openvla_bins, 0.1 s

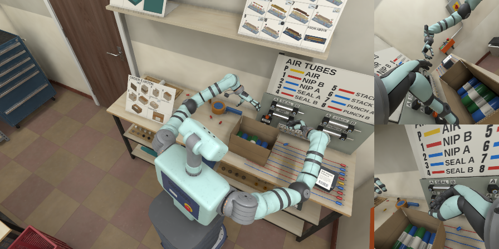R 574 6 1254, -67 5 74, 52 -67 53, 5, tips 13 30 104, 18 48 105, 4 48 105. L 366 -96 1335, 22 74 63, -82 -22 53, 81, tips 13 28 92, 18 -107 93, 3 -107 94. Base. Camera 1323, -4 -64 -77

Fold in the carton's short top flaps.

128 134 136 128 128 128 16 128 128 128 128 128 128 128 128 128 128 134 135 128 128 128 255 128 128 128 128 128 128 128 128 128 128 128 128
